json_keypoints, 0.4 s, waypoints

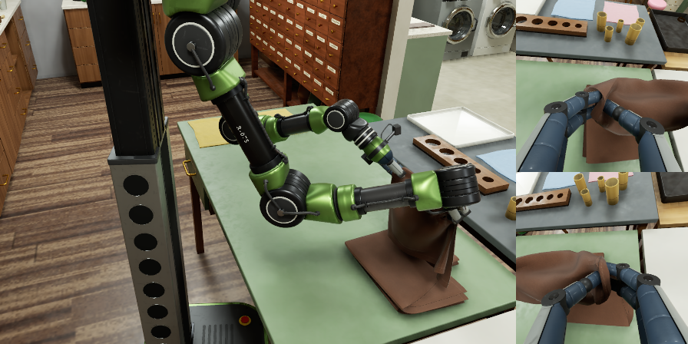R 649 -239 1058, 52 33 -78, 40 -91 -12, 0, tips 0 -7 143, 12 9 146, -12 8 145. L 582 -62 1058, 68 12 -72, 21 -98 3, 0, tips 0 7 141, 12 -8 145, -12 -9 145. Base. Camera 136 -1063 1687, 5 85 -52, 100 -6 0
{"right": {"points": [586.0, -279.2, 1152.2, 644.9, -230.1, 1059.4, 652.9, -248.3, 1057.0], "thumb": [0.0, -6.8, 142.5], "index": [11.5, 9.3, 145.9], "middle": [-11.5, 8.1, 144.9]}, "left": {"points": [500.5, -76.3, 1144.8, 584.6, -71.3, 1058.7, 580.3, -51.8, 1058.0], "thumb": [0.0, 7.2, 141.5], "index": [11.5, -7.5, 144.7], "middle": [-11.5, -9.2, 144.9]}, "base": [0.0, 0.0, 0.000]}

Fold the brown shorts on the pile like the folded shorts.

{"right": {"points": [628.8, -266.9, 1191.2, 689.1, -217.4, 1099.5, 697.1, -235.6, 1097.2], "thumb": [0.0, -2.8, 140.8], "index": [11.5, 3.8, 143.6], "middle": [-11.5, 3.9, 143.2]}, "left": {"points": [547.3, -63.1, 1186.1, 629.4, -59.2, 1098.1, 625.2, -39.7, 1097.3], "thumb": [0.0, -5.6, 135.1], "index": [11.5, 3.2, 139.3], "middle": [-11.5, 3.2, 139.7]}, "base": [0.2, -0.3, 0.000]}
